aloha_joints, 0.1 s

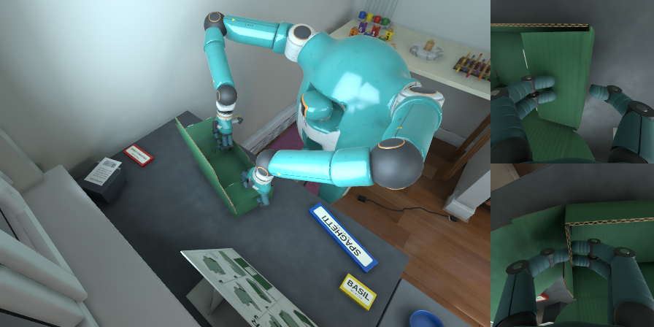R joints 89 74 -94 126 69 -62 -11, 413 -225 51, 20 3 -98, 2 100 4, 0, tips 0 -10 128, 12 5 129, -12 6 130. L joints 112 48 -110 104 107 -42 -24, 442 45 74, 0 -27 -96, 4 96 -27, 46, tips 0 32 129, 12 -31 131, -12 -30 131. Torso joints 467. Base. Camera 752 445 838, -36 -53 -77, -83 56 1
[1.947, 0.839, -1.927, 1.822, 1.865, -0.734, -0.420, 0.36, 0.000, 0.032, 0.129, 0.012, -0.031, 0.131, -0.012, -0.030, 0.131, 1.557, 1.293, -1.635, 2.192, 1.208, -1.075, -0.199, 0.00, 0.000, -0.010, 0.128, 0.012, 0.005, 0.129, -0.012, 0.006, 0.130, 0.467, 0.000, 0.000, 0.000]

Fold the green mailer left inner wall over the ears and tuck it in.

[1.948, 0.837, -1.934, 1.823, 1.859, -0.737, -0.417, 0.35, 0.000, 0.032, 0.130, 0.012, -0.028, 0.131, -0.012, -0.031, 0.131, 1.552, 1.285, -1.635, 2.178, 1.202, -1.069, -0.201, 0.00, 0.000, 0.000, 0.121, 0.012, -0.003, 0.125, -0.012, -0.005, 0.123, 0.466, 0.000, 0.000, 0.000]
